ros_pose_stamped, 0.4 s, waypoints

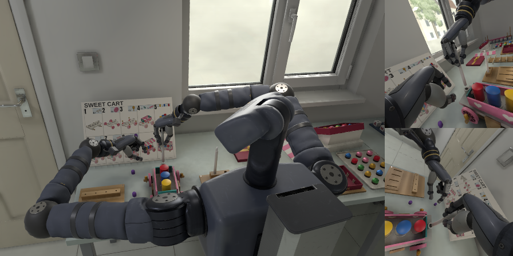R 546 134 209, 4 6 -100, 61 79 7, 2, tips 15 36 124, 24 53 126, 6 53 125, -10 43 56, -22 42 51. L 547 220 161, 2 -58 -81, -61 64 -47, 9, tips 15 -29 125, 15 -65 125, 7 -43 75, -10 -40 66, -22 -39 60. Base. Camera -391 323 868, 81 -27 -53, -30 -95 2
right_pose: {position: {x: 0.5457, y: 0.1341, z: 0.2085}, orientation: {x: 0.321, y: 0.946, z: 0.034, w: 0.012}}
right_gripper: {position: 0.0020}
right_thumb: {thumb_x: 0.0151, thumb_y: 0.0361, thumb_z: 0.1241}
right_index: {index_x: 0.0238, index_y: 0.0534, index_z: 0.1257}
right_middle: {middle_x: 0.0058, middle_y: 0.0528, middle_z: 0.1255}
right_ring: {ring_x: -0.0099, ring_y: 0.0429, ring_z: 0.0559}
right_little: {little_x: -0.0217, little_y: 0.0419, little_z: 0.0512}
left_pose: {position: {x: 0.5472, y: 0.2205, z: 0.1611}, orientation: {x: 0.312, y: -0.900, z: 0.291, w: 0.091}}
left_gripper: {position: 0.0094}
left_thumb: {thumb_x: 0.0149, thumb_y: -0.0295, thumb_z: 0.1247}
left_index: {index_x: 0.0153, index_y: -0.0645, index_z: 0.1253}
left_middle: {middle_x: 0.0066, middle_y: -0.0432, middle_z: 0.0745}
left_ring: {ring_x: -0.0099, ring_y: -0.0401, ring_z: 0.0658}
left_little: {little_x: -0.0217, little_y: -0.0391, little_z: 0.0596}
base: {forward: 0.0000, left: 0.0000, turn_left: 0.000}

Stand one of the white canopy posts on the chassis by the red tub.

right_pose: {position: {x: 0.5457, y: 0.1340, z: 0.2011}, orientation: {x: 0.321, y: 0.946, z: 0.035, w: 0.012}}
right_gripper: {position: 0.0000}
right_thumb: {thumb_x: 0.0154, thumb_y: 0.0455, thumb_z: 0.1211}
right_index: {index_x: 0.0222, index_y: 0.0466, index_z: 0.1228}
right_middle: {middle_x: 0.0056, middle_y: 0.0481, middle_z: 0.1234}
right_ring: {ring_x: -0.0103, ring_y: 0.0425, ring_z: 0.0558}
right_little: {little_x: -0.0212, little_y: 0.0414, little_z: 0.0518}
left_pose: {position: {x: 0.5471, y: 0.2207, z: 0.1612}, orientation: {x: 0.312, y: -0.900, z: 0.291, w: 0.090}}
left_thumb: {thumb_x: 0.0152, thumb_y: -0.0292, thumb_z: 0.1243}
left_index: {index_x: 0.0152, index_y: -0.0646, index_z: 0.1253}
left_middle: {middle_x: 0.0066, middle_y: -0.0432, middle_z: 0.0746}
left_ring: {ring_x: -0.0100, ring_y: -0.0403, ring_z: 0.0654}
left_little: {little_x: -0.0214, little_y: -0.0393, little_z: 0.0594}
base: {forward: -0.0002, left: 0.0000, turn_left: 0.000}
